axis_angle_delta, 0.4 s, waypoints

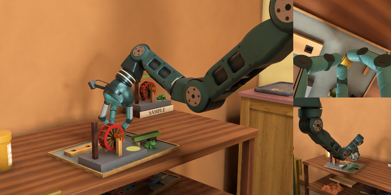R 612 213 50, 23 10 -97, 26 -97 -3, 13, tips 0 -10 148, 16 9 152, -14 8 151. Camera -563 690 412, 87 -44 -21, -45 -89 0

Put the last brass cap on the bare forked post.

position: 0.0 0.0 1.3; rotation: 0.00 -0.63 0.78 18.3; gripper: 0.0; thumb: 0.0 0.0 0.0; index: -1.0 -0.7 -0.5; middle: 1.0 -0.6 -0.5
